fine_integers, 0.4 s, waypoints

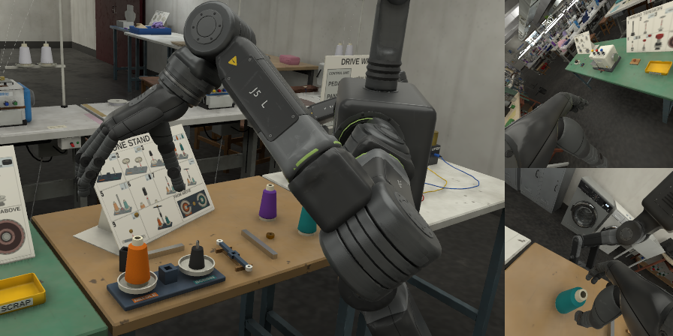R 104 -454 131, 0 0 -100, -58 81 0, 62, tips 15 9 125, 23 86 125, 6 86 125, -10 40 66, -21 39 59. L 330 432 453, 0 -1 -100, -96 -29 0, 96, tips 15 12 123, 21 -106 124, 4 -106 125, -13 -107 122, -28 -104 102. Base. Camera 93 1070 711, 12 -94 -32, -99 -15 7
10419,-45359,13126,9613,-29907,56,6193,1519,906,12456,2338,8567,12506,622,8632,12548,-984,4045,6565,-2102,3943,5942,32998,43168,45310,25227,-18618,36,9600,1502,1197,12309,2110,-10565,12424,401,-10619,12530,-1255,-10691,12154,-2815,-10436,10223,0,0,0

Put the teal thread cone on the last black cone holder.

10369,-45379,8846,9620,-29911,53,6181,1519,806,12456,2338,8467,12506,622,8532,12548,-947,4041,6601,-2131,3946,5905,33025,43146,45309,25228,-18619,33,9600,1501,1197,12309,2110,-10565,12424,401,-10619,12530,-1256,-10691,12154,-2815,-10436,10223,-10,-5,2
